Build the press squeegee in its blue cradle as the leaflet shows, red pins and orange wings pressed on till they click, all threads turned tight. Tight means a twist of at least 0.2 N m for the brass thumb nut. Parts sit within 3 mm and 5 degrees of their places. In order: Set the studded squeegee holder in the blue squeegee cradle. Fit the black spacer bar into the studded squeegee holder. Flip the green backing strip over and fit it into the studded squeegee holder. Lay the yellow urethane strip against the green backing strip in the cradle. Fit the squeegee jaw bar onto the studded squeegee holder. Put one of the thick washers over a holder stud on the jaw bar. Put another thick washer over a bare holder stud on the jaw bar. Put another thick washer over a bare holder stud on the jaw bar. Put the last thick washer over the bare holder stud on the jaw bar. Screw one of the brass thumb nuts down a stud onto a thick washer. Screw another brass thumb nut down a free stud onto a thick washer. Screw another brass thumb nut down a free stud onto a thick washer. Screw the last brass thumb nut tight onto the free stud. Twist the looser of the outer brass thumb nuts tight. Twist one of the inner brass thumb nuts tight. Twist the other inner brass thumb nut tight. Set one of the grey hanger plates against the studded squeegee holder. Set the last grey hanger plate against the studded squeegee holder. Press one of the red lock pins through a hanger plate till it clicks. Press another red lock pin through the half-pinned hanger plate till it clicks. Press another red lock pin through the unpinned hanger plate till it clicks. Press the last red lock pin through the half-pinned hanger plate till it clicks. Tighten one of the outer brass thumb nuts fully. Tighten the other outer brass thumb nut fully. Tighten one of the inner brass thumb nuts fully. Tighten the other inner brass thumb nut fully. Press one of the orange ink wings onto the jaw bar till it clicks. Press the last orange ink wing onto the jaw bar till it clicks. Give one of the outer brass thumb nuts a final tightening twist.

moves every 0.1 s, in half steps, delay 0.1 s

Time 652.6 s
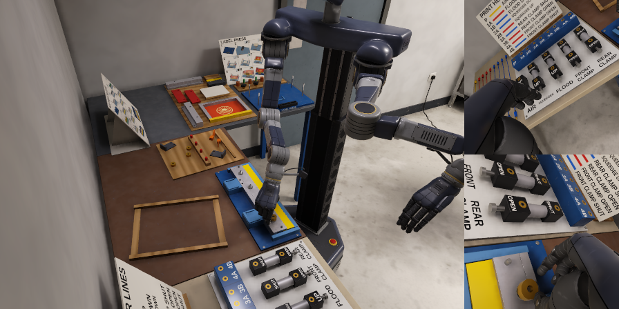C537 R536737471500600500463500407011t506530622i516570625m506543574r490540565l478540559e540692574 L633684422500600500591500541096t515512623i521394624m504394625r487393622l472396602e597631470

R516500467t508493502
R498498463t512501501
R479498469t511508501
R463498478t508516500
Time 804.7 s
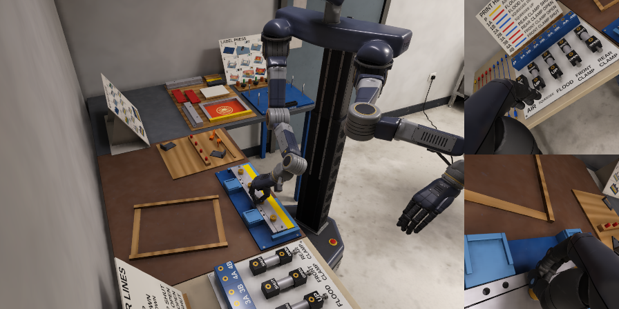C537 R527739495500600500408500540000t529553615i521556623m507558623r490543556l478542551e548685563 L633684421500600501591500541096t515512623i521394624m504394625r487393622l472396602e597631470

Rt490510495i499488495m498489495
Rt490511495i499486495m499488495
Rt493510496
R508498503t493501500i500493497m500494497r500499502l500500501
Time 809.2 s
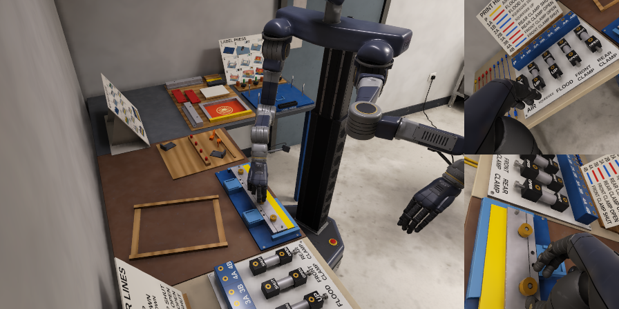C537 R528732496500600500497500400033t515523624i524571625m506571625r490540566l479539559e538700597 L634684421500600500591500541096t515512623i521394624m504394625r487393622l472396602e597631470

R501500503500454500500
R501502503498466499500
R501504503498476499500
R501502504499488502500
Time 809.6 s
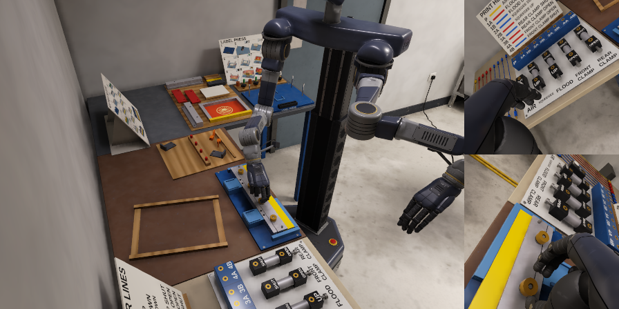C537 R528733496501600500531500405033t515523624i524571625m506571625r490540566l479539559e535699593 L634684421500600500591500541096t515512623i521394624m504394625r487393622l472396602e597631470

hold
hold
hold
R499510502501500498500
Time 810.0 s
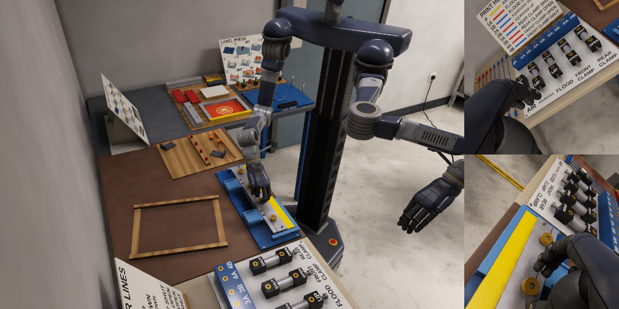C537 R528733496500600500536500407033t515523624i524571625m506571625r490540566l479539559e534698593 L634684421500600500591500541096t515512623i521394624m504394625r487393622l472396602e597631470

R499520502
R497522501
R499520502
R499512504
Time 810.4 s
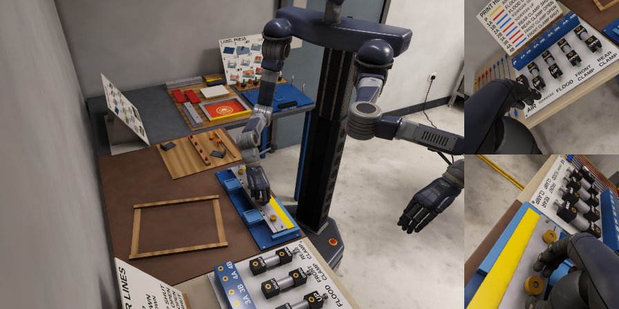C537 R528737496501600500536500407033t515523624i524571625m506571625r490540566l479539559e534698593 L634684421500600500591500541096t515512623i521394624m504394625r487393622l472396602e597631470

hold
hold
Rt500503500i500497500m500497500
Ri500496500m500496500
Rt500504500i500496500m500496500
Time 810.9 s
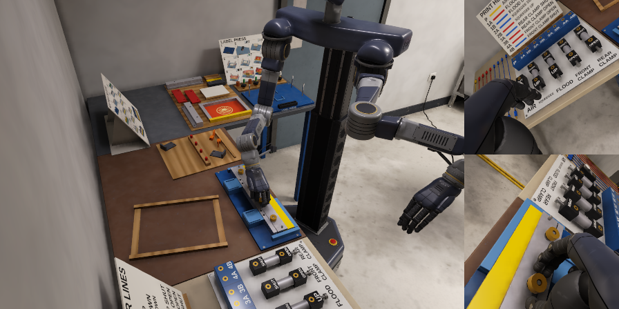C537 R528738496501600500536500407033t515523624i524571625m506571625r490540566l479539559e534698593 L634684421500600500591500541096t515512623i521394624m504394625r487393622l472396602e597631470

Ri500496500m500496500
R501500503t500503500i500496500m500496500
Ri500496500m500496500
Rt500503500i500495500m500496500
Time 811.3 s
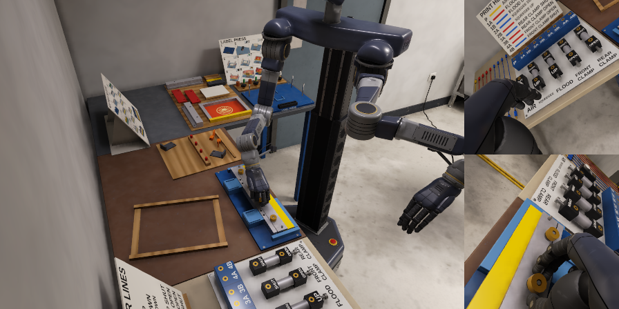C537 R528738496501600500536500407024t515527624i524566625m506566625r490540566l479539559e534698593 L634684421500600500591500541096t515512623i521394624m504394625r487393622l472396602e597631470

Ri500501500m500501500
Rt500499500i500499500m500499500
Rt501512497i499493498m500493498r500500498l500500499
Rt502525490i498485495m499486494r500500497l500500497
Rt504534484i497481492m499482491l501500497
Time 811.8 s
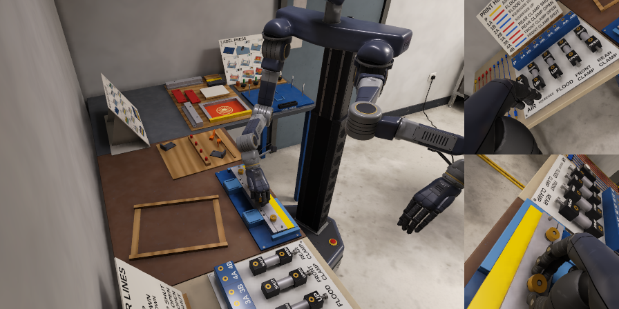C537 R528738496501600500536500407019t515530624i524564626m506564625r490540566l479539559e534698593 L634684421500600500591500541096t515512623i521394624m504394625r487393622l472396602e597631470

R499498504500502500500t503533485i497482493r500500497
R499498502500514500500i497482493m500482491r500500497l501501498
R499498502500528500500l501501498
R499496504500536500500m499482492r500500497l500500498
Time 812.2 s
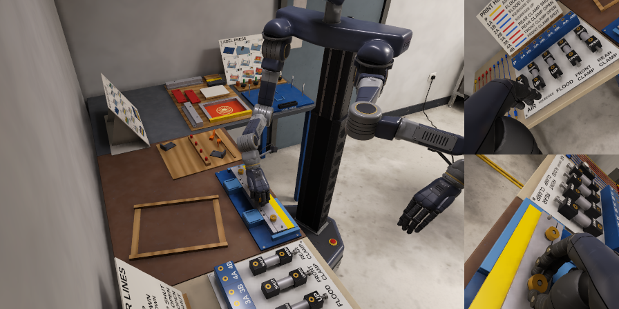C537 R528739496501600500532500405015t515532623i524562625m506563625r490540562l479539556e535699594 L634684421500600500591500541096t515512623i521394624m504394625r487393622l472396602e597631470

R499498504500538500500t505533485l500500498
R497498503500538500500m498481491r500501497l500500498
R497496503500538500500
R497498501499538502500
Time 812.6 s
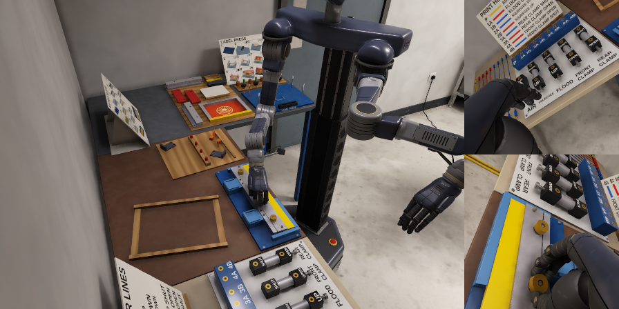C537 R528739496501600501505500400014t511533623i525561625m505563625r490540559l479540553e538700597 L634684421500600500591500542096t515512623i521394624m504394625r487393622l472396602e597631470

R497498501499534502500t511531485r499501498l500501499
R495496502500522500500
Rt514532485m500481491l500501499
hold
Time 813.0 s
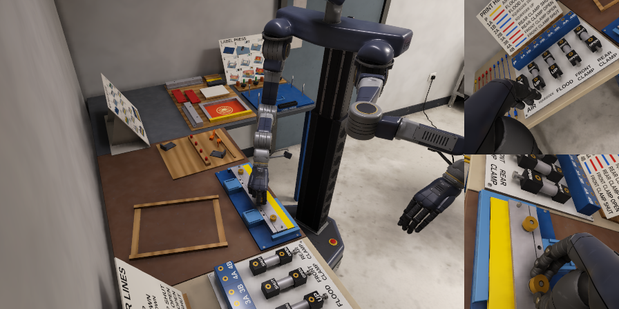C537 R529739496501600500483500402013t508534622i525560624m505563625r490541557l479541552e540700598 L634684421500600500591500542096t515512623i521394624m504394625r487393622l472396602e597631470

Rt516532485r500502499l500501499
hold
R495496502499504502500
R497498503500512500500
R497498503500520500500t517532485i496484494
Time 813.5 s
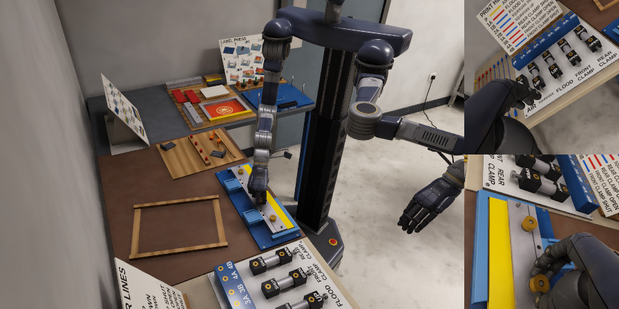C537 R529739496501600500482500402013t509534623i525560624m504563625r490543556l478542551e540700598 L634684421500600500591500541096t515512623i521394624m504394625r487393622l472396602e597631470

R494498504500522500500
R494496504500520500500
Rt518532484i495484493
hold
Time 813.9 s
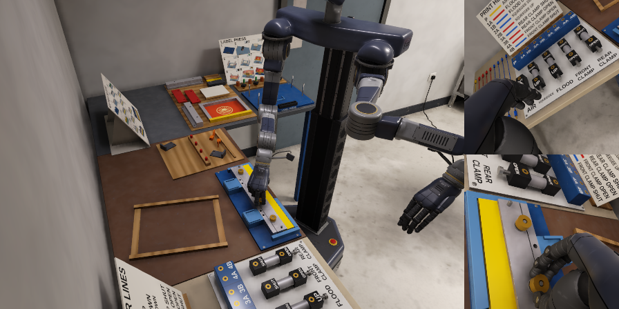C537 R529739496501600500469500405012t509534623i526559625m504564625r490543556l478542551e541700598 L634684421500600500591500542096t515512623i521394624m504394625r487393622l472396602e597631470

Rt519533484m501480490
hold
R499498504500500500500
Rt520533483i495483492
hold
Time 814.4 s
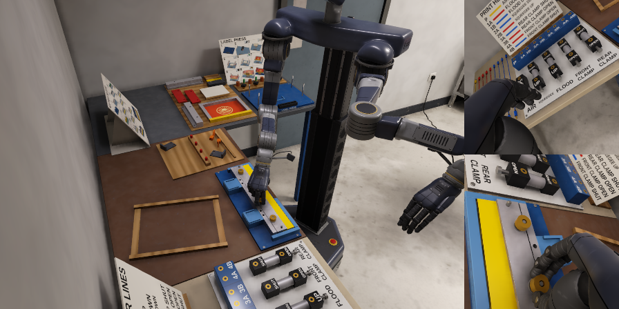C537 R529739496501600500469500405013t509533623i525559625m505564625r490543556l478542551e541700598 L634684421500600500591500541096t515512623i521394624m504394625r487393622l472396602e597631470

hold
R501498503500500500500
hold
Rt496525488i498484494m501479491
R498498512t491511495
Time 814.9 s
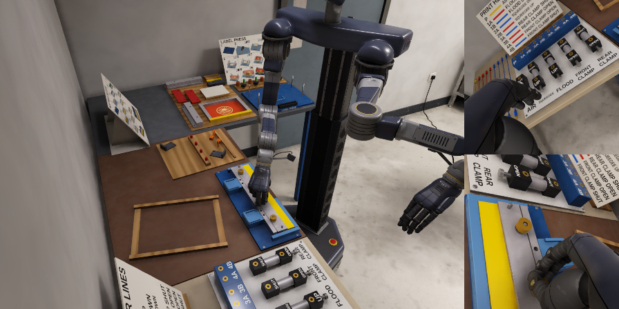C537 R529739494501600499470499405000t529552615i522557624m505561624r490543556l478542551e541700598 L634685421500600501591500542096t515512623i521394624m504394625r487393622l472396602e597631470

Ri499484494
Rt491510495m498483492
Ri498483493
Rt491510494m496482491
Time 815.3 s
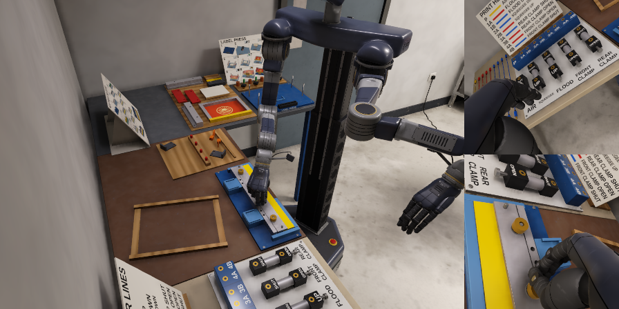C537 R528738494501600499469499405000t530555615i522557625m509559625r490543556l478542551e541700598 L633684421500600501591500541096t515512623i521394624m504394625r487393622l472396602e597631470

Rt493509494i497484494
Rt492500499i498492497m496489494r500499502l500499501
Rt491479506i501506501m500504498r500499503l501498505
Rt489466508i502515502m500513500r500498508l501499506
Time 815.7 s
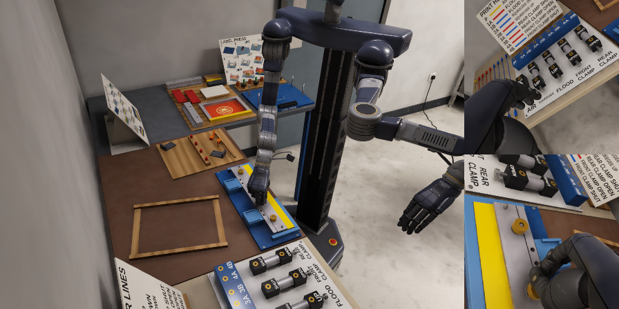C537 R528738494501600499469499405000t528555615i520557625m507558625r490543556l478542551e541700598 L634685421500600501591500542096t515512623i521394624m504394625r487393622l472396602e597631470

Rt488465508i502517502m500513500r500499505l501498507
Rt486464508i501512501m499512501
R496504505t488478503i501504500m499504501r500500502
Rt497497501i501499499m499500500r500500502l500500501
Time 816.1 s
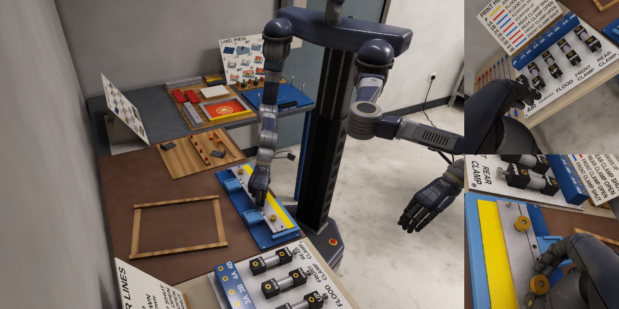C537 R529738496501600499469500405031t519526622i522572627m507570625r490541563l479539558e541700599 L634684422500600500591500541096t515512623i521394624m504394625r487393622l472396602e597631470

Rt501505500r500500502
Rt503508500r500500502
hold
Rt501503501r500499501
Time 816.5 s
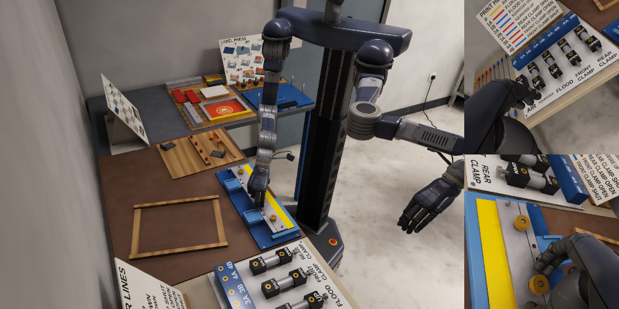C537 R529739496501600500469500405040t514518624i523573626m506572625r490541565l478539559e541700598 L634684421500600501591500541096t515512623i521394624m504394625r487393622l472396602e597631470

Ri500499499
hold
hold
R497482503502506501500
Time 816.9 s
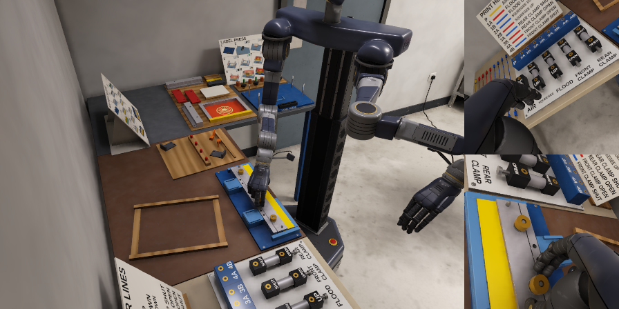C537 R529739496501600500469500405035t515522625i523571625m506572625r490540566l478539559e541700598 L634684421500600500591500541096t515512623i521394624m504394625r487393622l472396602e597631470

R493468508t500502500
R487470523499492502500t500501500m500499500
R481480542499478502500
R473488563500466500500
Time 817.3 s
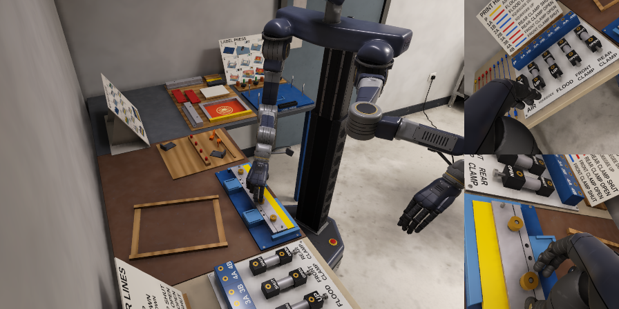C537 R527733499500600500472500404034t515523625i523571625m506572625r490540566l478539559e541701599 L634684421500600501591500541096t515512623i521394624m504394625r487393622l472396602e597631470

R469492576498460499500
R471494575498460499500
R475496565500464500500
R481504546500474500500
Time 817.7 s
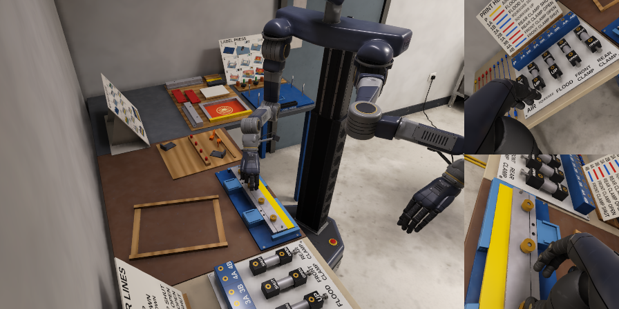C537 R521732514501600499500499400034t515523625i523571625m506571625r490540566l478539559e544702609 L634684422500600500591500541096t515512623i521394624m504394625r487393622l472396602e597631470

R488510528500484500500
R495508515500492500500
hold
hold
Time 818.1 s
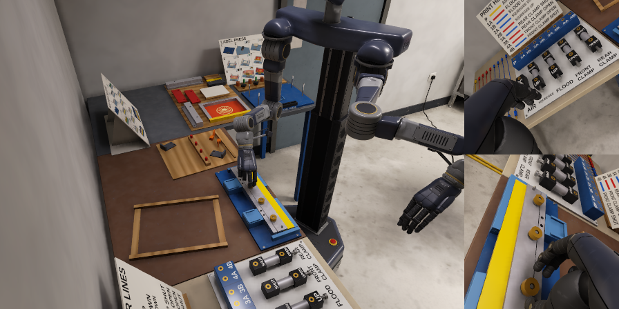C537 R518733519501600499511499401034t515523625i523571625m506571625r490540566l478539559e546702611 L634684421500600501591500542096t515512623i521394624m504394625r487393622l472396602e597631470

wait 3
R499500502
hold
hold
R499510504502500501500
R499520504
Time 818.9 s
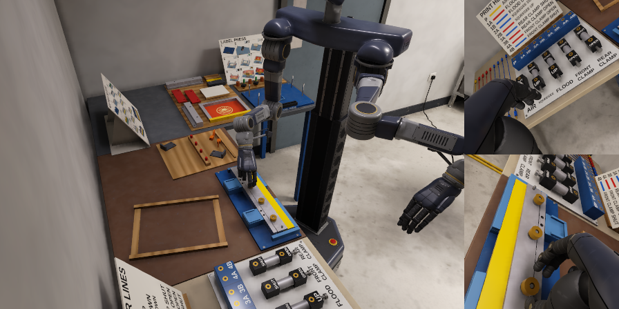C537 R518734519501600500510500401034t515523625i523571625m506571625r490540566l478539559e546702611 L634684421500600500591500541096t515512623i521394624m504394625r487393622l472396602e597631470

R499522502
R499520502
R499512502499500502500
hold
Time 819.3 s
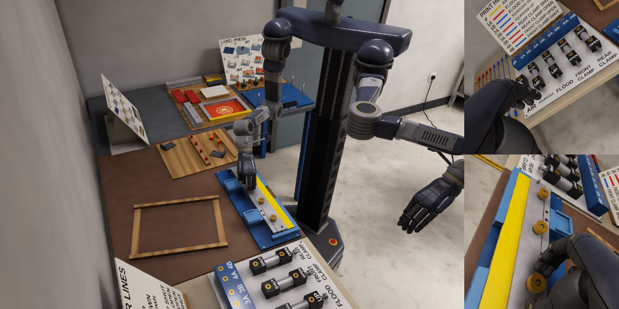C537 R518738519500600500511500401034t515523625i523571625m506571625r490540566l478539559e547702612 L634684421500600500591500541096t515512623i521394624m504394625r487393622l472396602e597631470

hold
Rt500505499i500497500m500496500
Rt500506500m500495500
Ri500496500m500495500
